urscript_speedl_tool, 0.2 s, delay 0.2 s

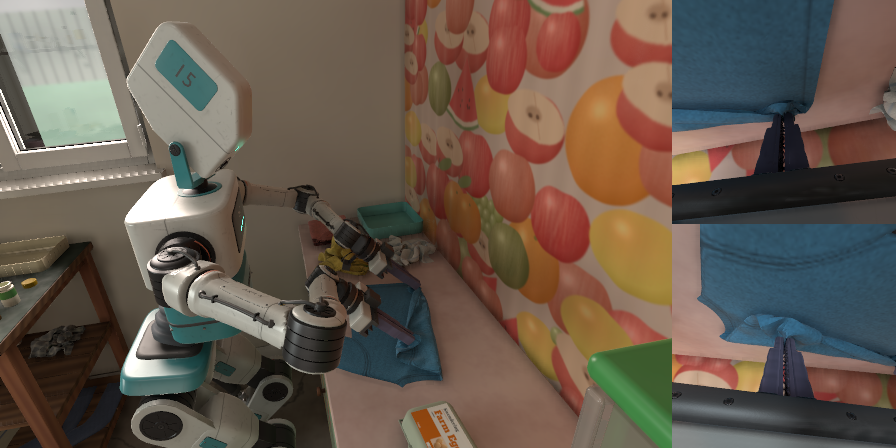R 123 661 739, 74 67 1, -1 0 100, 3. L 184 669 973, 74 68 0, 0 0 100, 3. Base. Camera 701, -3 43 90, 100 8 0

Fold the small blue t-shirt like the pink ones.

speedl(in_tool([-0.102, 0.004, 0.035, 0.02, -0.18, -0.03]), a=5) # right
rq_move(251) # right
speedl(in_tool([-0.025, 0.008, 0.000, 0.02, -0.08, -0.01]), a=5) # left
rq_move(252) # left
set_base([0.000, 0.000, 0.00])
